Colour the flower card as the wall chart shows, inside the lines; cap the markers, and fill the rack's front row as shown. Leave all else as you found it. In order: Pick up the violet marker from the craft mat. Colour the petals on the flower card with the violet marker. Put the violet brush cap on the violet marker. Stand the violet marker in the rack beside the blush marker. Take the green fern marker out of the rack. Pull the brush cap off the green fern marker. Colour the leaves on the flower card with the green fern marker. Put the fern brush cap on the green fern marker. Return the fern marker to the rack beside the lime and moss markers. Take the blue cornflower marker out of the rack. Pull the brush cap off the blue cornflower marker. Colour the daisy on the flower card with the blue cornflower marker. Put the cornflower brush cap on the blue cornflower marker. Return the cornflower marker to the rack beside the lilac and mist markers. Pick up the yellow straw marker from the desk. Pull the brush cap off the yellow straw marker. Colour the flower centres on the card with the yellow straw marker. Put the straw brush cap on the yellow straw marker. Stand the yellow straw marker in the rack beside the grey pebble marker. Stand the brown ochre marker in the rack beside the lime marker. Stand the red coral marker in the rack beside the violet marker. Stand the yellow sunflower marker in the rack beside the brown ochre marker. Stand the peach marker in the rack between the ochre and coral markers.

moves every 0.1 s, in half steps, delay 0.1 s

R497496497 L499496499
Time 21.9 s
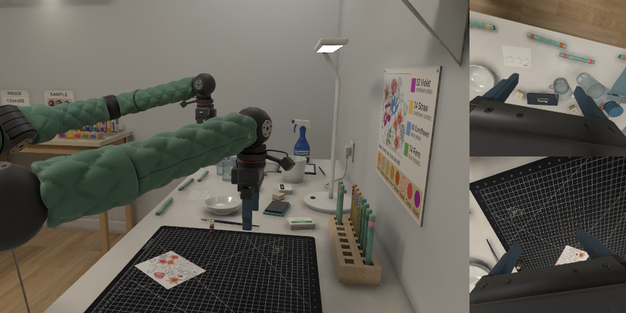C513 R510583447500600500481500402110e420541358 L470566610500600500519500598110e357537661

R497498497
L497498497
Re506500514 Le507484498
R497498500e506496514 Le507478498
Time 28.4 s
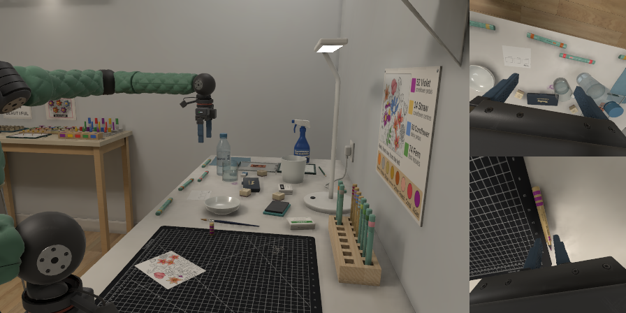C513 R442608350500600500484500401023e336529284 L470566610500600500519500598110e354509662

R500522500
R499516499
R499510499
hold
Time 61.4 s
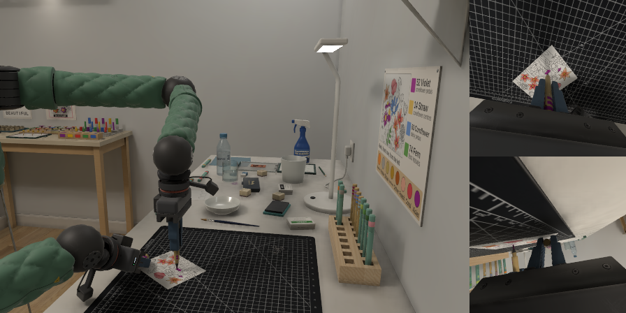C513 R446610445535555576409500542013e343586310 L466599441500600500484500401012e450515563

L503500497
L504500496
L503500494
L504500499
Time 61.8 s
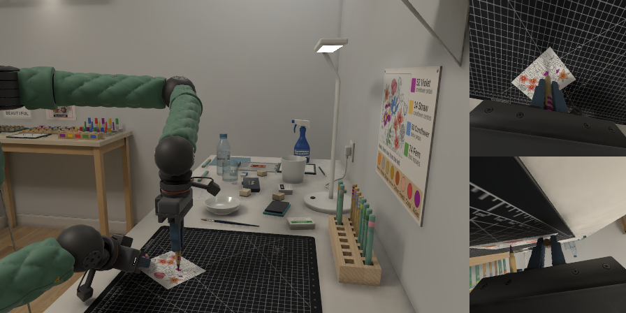C513 R446610445535555576409500542013e343586310 L467599440500600500484500401012e450515562

L506500500
L507500498
L508500497
L506500497
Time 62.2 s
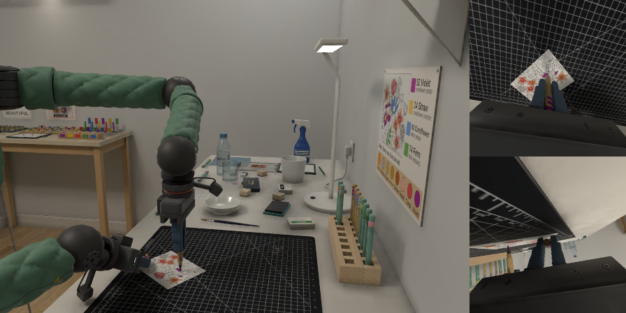C513 R446610445535555576409500542013e343586310 L468599439500600500484500401012e450516561

L504500499
hold
L501500504
L503500506
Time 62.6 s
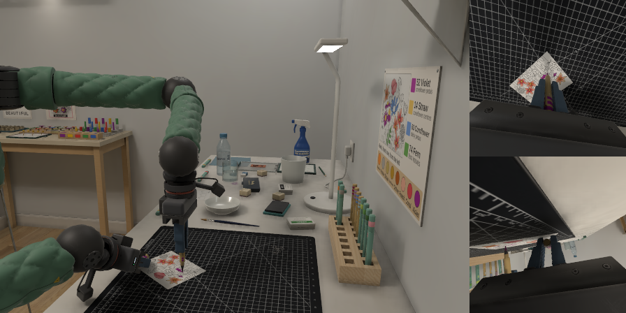C513 R446610445535555576409500542013e343586310 L470599438500600500484500401012e450516560

L506500506
L507500504
L507500504
L507500501
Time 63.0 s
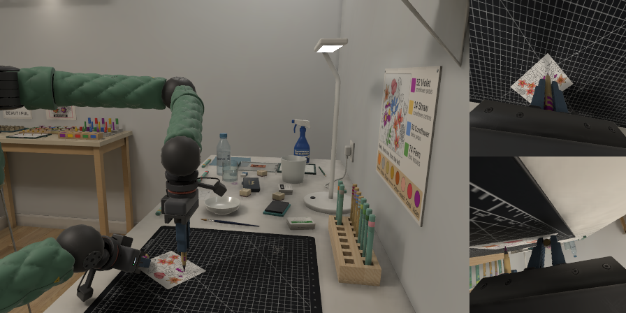C513 R446610445535555576409500542013e343586310 L471599439500600500484500401012e450516561

L507500498
L506500497
L504500499
L501500499
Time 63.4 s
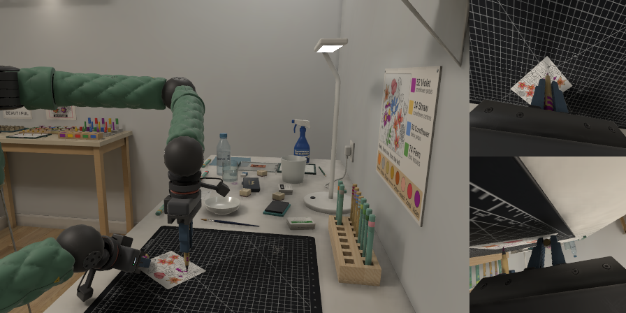C513 R446610445535555576409500542013e343586310 L472599439500600500484500401012e450516560

L501500499
L504500501
L506500506
L504500507
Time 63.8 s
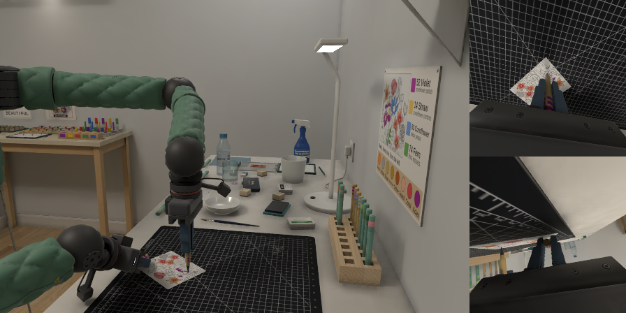C513 R446610445535555576409500542013e343586310 L473599438500600500484500401012e451516559

L500500508
L497500509
hold
L497500506
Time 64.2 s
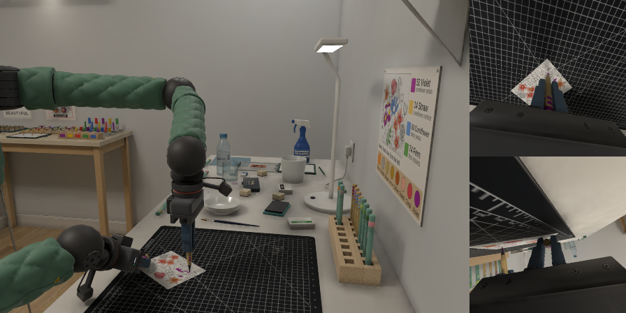C513 R446610445535555576409500542013e343586310 L474599439500600500484500401012e450516561

L499500507
L496500504
L493500502
L492500500
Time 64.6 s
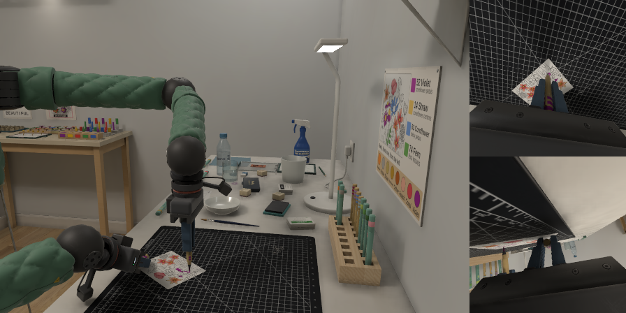C513 R446610445535555576409500542013e343586310 L473599440500600500484500401012e450516561

hold
L496500504
hold
L496500504
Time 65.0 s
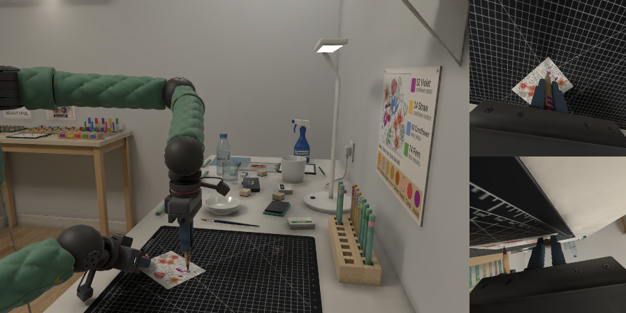C513 R446610445535555576409500542013e343586310 L472599440500600500484500401012e450516561

L496500501
hold
hold
hold
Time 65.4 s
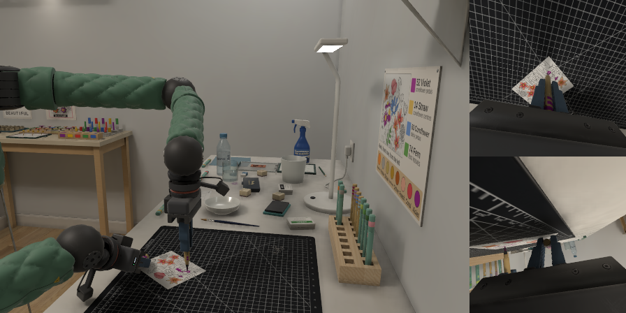C513 R446610445535555576409500542013e343586310 L472599440500600500484500401012e450516561

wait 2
L496500501
L494500503
L496500504
L496500504
L494500506
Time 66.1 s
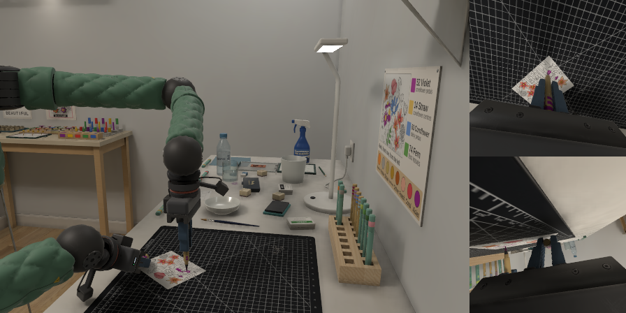C513 R446610445535555576409500542013e343586310 L472599440500600500484500401012e450516562

L493500504
L493500502
L496500499
L497500497
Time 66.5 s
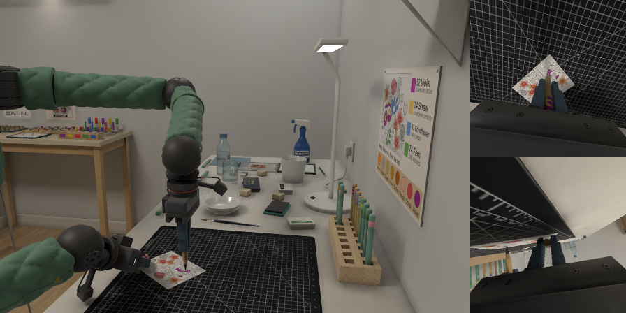C513 R446610445535555576409500542013e343586310 L471599440500600500484500401012e450516562

L497500497
L496500499e503498489
L494500500e501502493
L494500503
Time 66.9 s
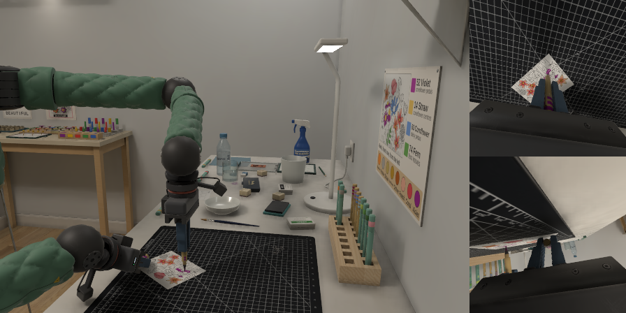C513 R446610445535555576409500542013e343586310 L471599439500600500484500401012e450515561

L494500503
hold
L496500501
L493500502
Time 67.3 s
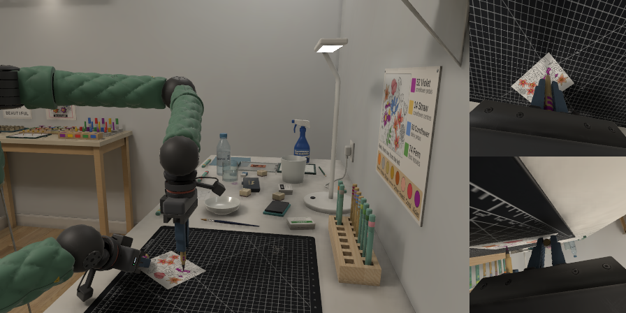C513 R446610445535555576409500542013e343585310 L470599440500600500484500401012e450516561

L489500503
L490500504
L493500504
hold
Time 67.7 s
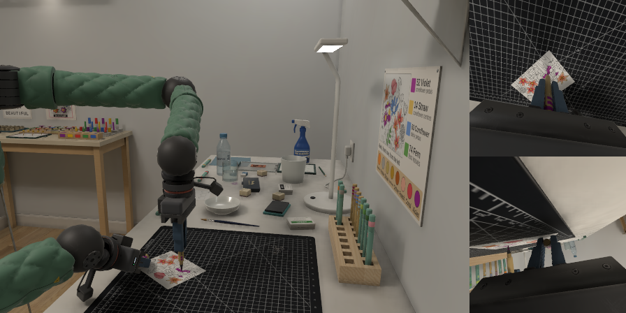C513 R446610445535555576409500542013e343585310 L469599440500600500484500401012e450516562

L499500504
hold
L500500506
L502498507
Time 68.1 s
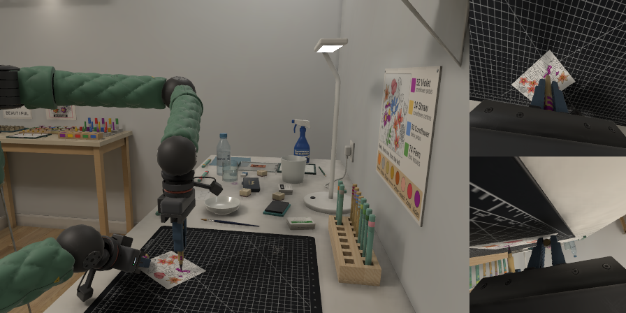C513 R446610445535555576409500542013e343585310 L468599440500600500484500401012e450516562

L503498506
L500498503
L496500501
L494500503
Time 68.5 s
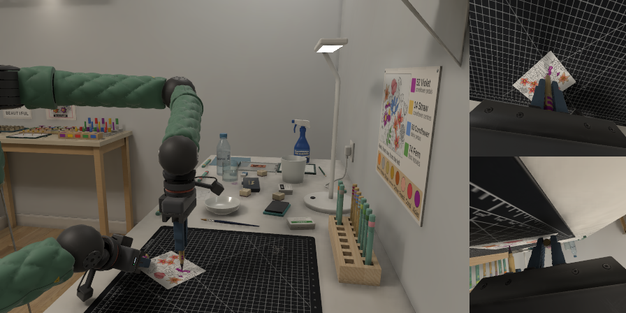C513 R446610445535555576409500542013e343585310 L469599441500600500484500401012e450516563

hold
L497500506
L499500507
L496500507
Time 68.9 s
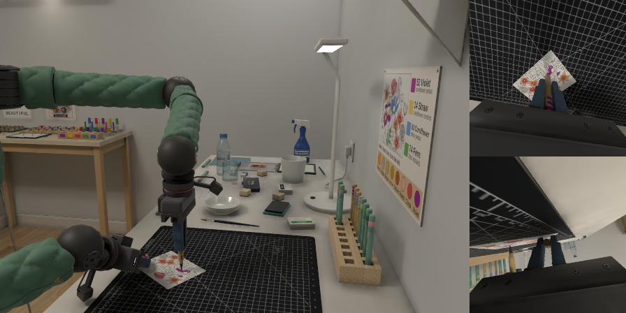C513 R446610445535555576409500542013e343585310 L469599441500600500484500401012e450516563

L494500506
L494500503
L493500502
hold
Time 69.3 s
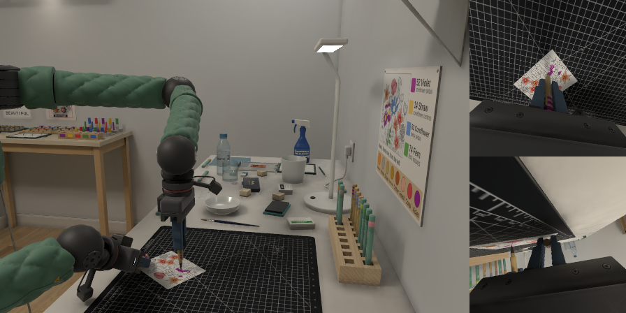C513 R446610445535555576409500542013e343585310 L468599441500600500484500401012e450516564

L496500501
L494500503
hold
L497500506
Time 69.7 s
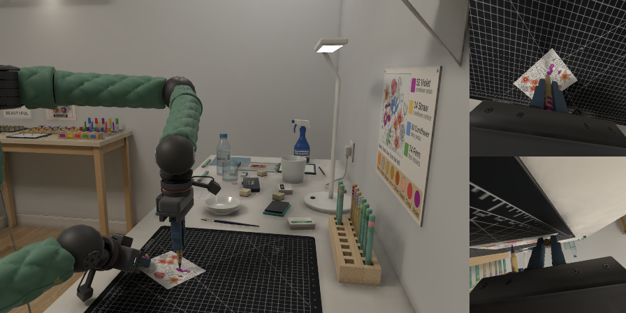C513 R446610445535555576409500542013e343585310 L467599441500600500484500401012e450516564

L499500507
L500500508
L500500508
L499500504
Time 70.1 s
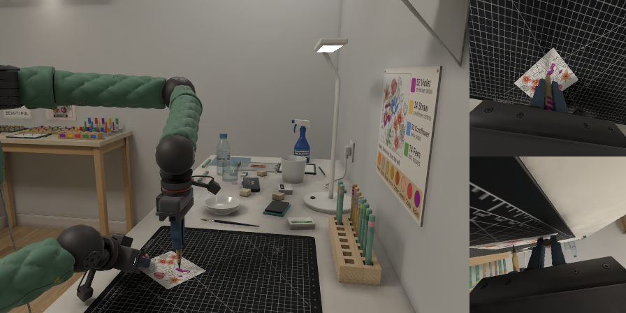C513 R446610445535555576409500542013e343585310 L467599442500600500484500401012e449516564

L494500500
L493500499
hold
L494500503
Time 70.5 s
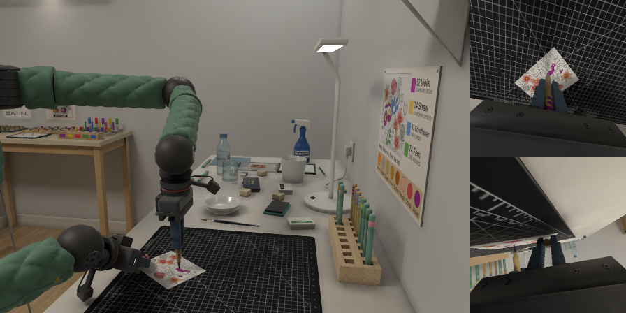C513 R446610445535555576409500542013e343585310 L467599442500600500484500401012e449516564

hold
L496500504
L497498506
L496498504
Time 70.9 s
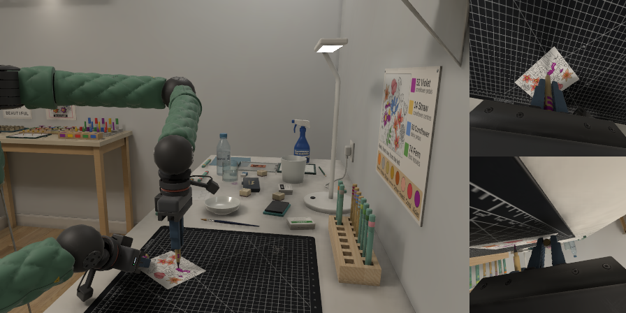C513 R446610445535555576409500542013e343585310 L466599442500600500484500401012e449516565

L496500501
L494500500
L493500502
L494500500
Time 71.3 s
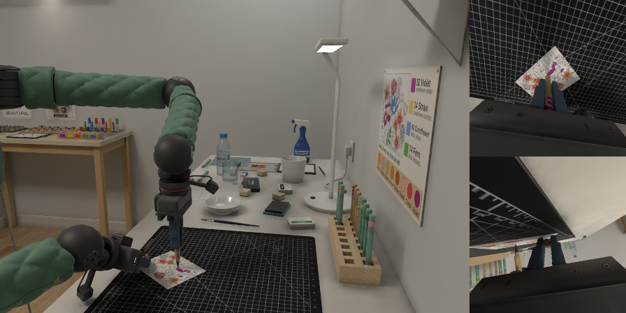C513 R446610445535555576409500542013e343585310 L466599443500600500484500401012e449516565

L496498499
L496496499
L500494497
L511494491e505498477
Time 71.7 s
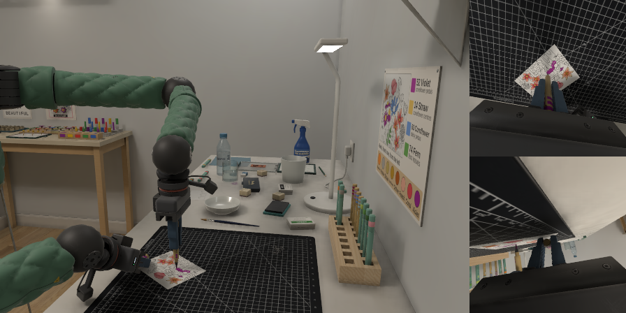C513 R446610445535555576409500542013e343585310 L465598442500600500484500401012e449516565

L521494484
L520496486
L511500491
L504500499
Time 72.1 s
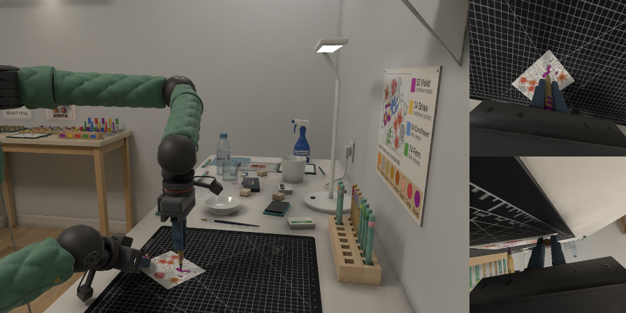C513 R446610445535555576409500542013e343585310 L469598439500600500484500401012e450515561

L500502503
L501500504
L504500504
L507500504
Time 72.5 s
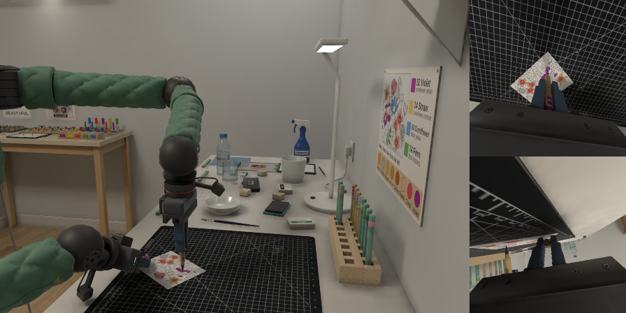C513 R446610445535555576409500542013e343585310 L470599439500600500484500401012e450515561

L507500504
L506500503
L507500501
L508500500
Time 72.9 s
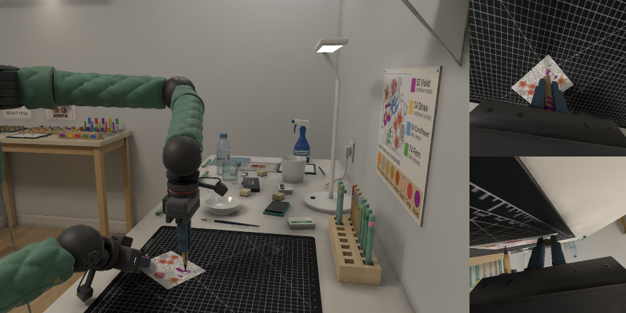C513 R446610445535555576409500542013e343585310 L471599439500600500484500401012e450516561

L507500498
L504500499
L501500499
hold
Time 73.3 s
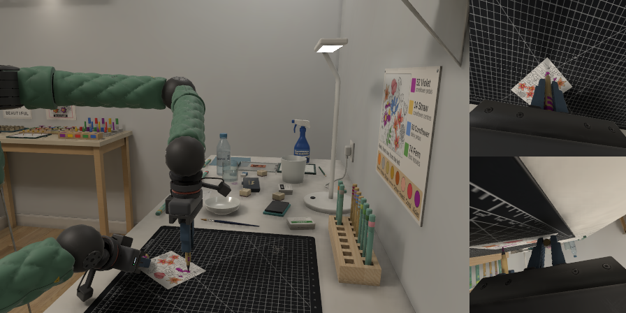C513 R446610445535555576409500542013e343585310 L473599439500600500484500401012e450516560

hold
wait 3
L500500503
L501500504
L500500506
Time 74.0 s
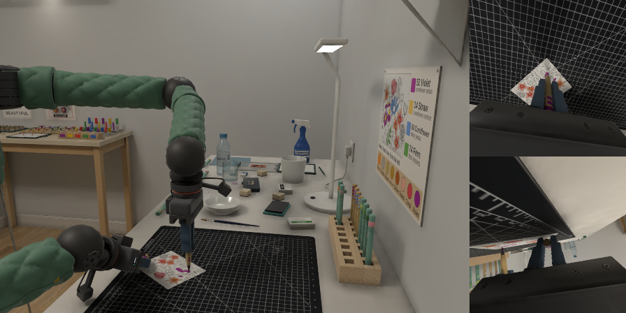C513 R446610445535555576409500542013e343585310 L473599439500600500484500401012e450516560

L499500507
L497500506
L494500503
L492500503
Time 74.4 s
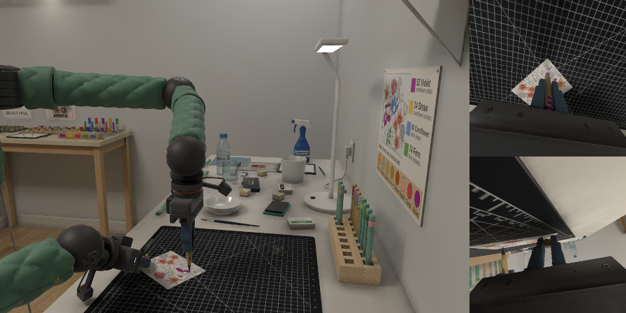C513 R446610445535555576409500542013e343585310 L473599439500600500484500401012e450516561

L487500504
L489500506
L492500506
L494500503
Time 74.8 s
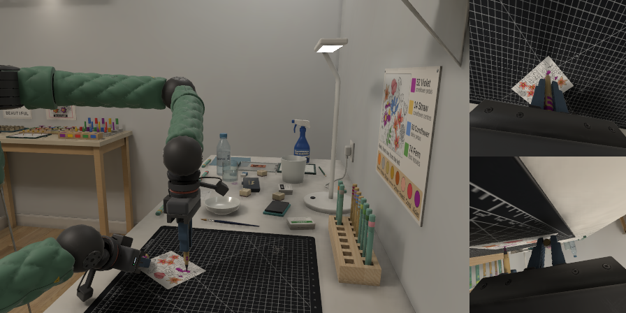C513 R446610445535555576409500542013e343585310 L472599440500600500484500401012e450516561

L494500500
L494496500
L496494501
L494494497
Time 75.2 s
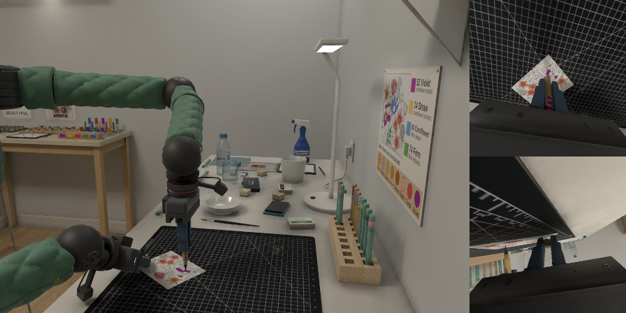C513 R446610445535555576409500542013e343585310 L471598439500600500484500401012e450516561

L490494493
L490496493
L493500496
L497502500
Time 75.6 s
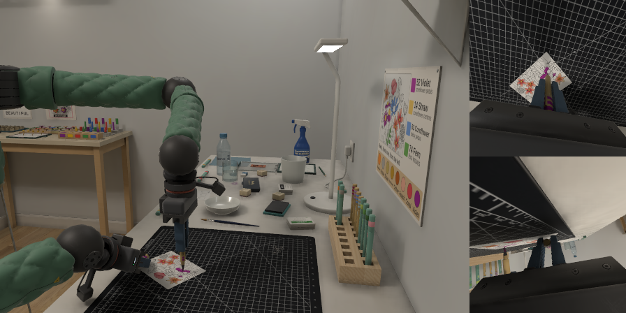C513 R446610445535555576409500542013e343585310 L470598438500600500484500401012e450516560

L499502501
L493500502
L489500500
L496500501
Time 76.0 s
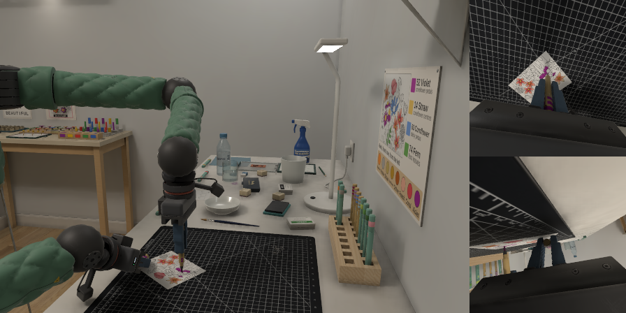C513 R446610445535555576409500542013e343585310 L469599438500600500484500401012e450516560

L506498500
L507496501
L503494500
L500494500
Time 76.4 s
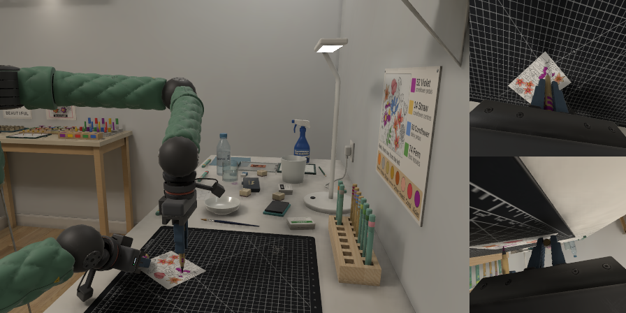C513 R446610445535555576409500542013e343585310 L470598437500600500484500401012e451516559

L500496497
L499500499e503502489
L499502501
L496500501
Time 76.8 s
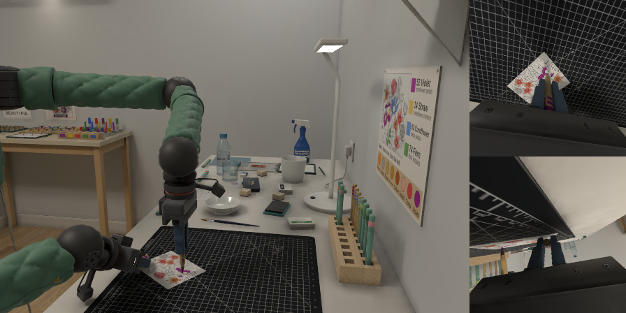C513 R446610445535555576409500542013e343586310 L470599437500600500484500401012e451516559

L494500500
L494500497
L494500497
L499500499
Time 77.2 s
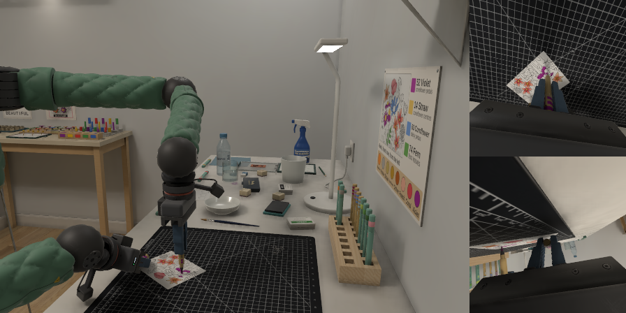C513 R446610445535555576409500542013e343586310 L469599436500600500484500401012e451516558

L501500501
L503500503
L503500506
L501496504
